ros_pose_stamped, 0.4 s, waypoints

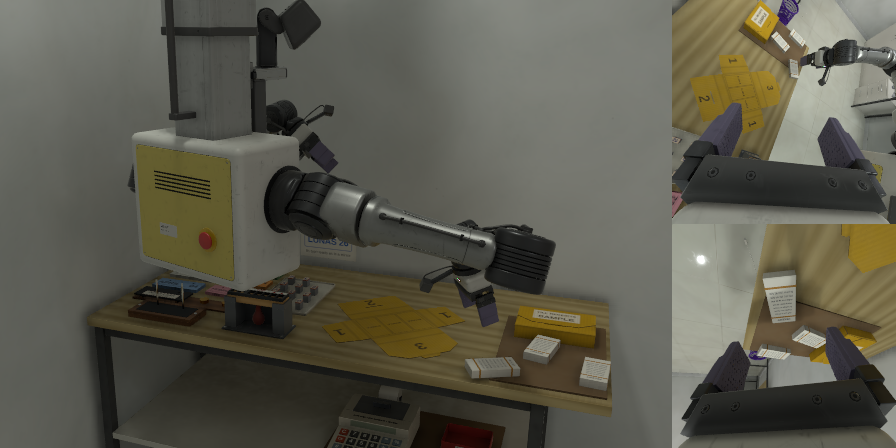R 388 -414 162, 24 -20 -95, 67 75 1, 94. L 421 33 437, 18 -77 -61, -80 -47 36, 94. Base. Camera -979 -1010 772, 78 57 -27, 59 -81 1
right_pose: {position: {x: 0.3875, y: -0.4136, z: 0.1621}, orientation: {x: 0.353, y: 0.923, z: -0.049, w: 0.148}}
right_gripper: {position: 0.0940}
left_pose: {position: {x: 0.4210, y: 0.0330, z: 0.4368}, orientation: {x: 0.815, y: -0.378, z: 0.271, w: 0.347}}
left_gripper: {position: 0.0940}
base: {forward: 0.0000, left: 0.0000, turn_left: 0.000}

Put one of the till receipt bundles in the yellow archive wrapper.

right_pose: {position: {x: 0.3797, y: -0.4228, z: 0.1616}, orientation: {x: 0.391, y: 0.907, z: -0.063, w: 0.143}}
left_pose: {position: {x: 0.4210, y: 0.0329, z: 0.4366}, orientation: {x: 0.815, y: -0.378, z: 0.270, w: 0.347}}
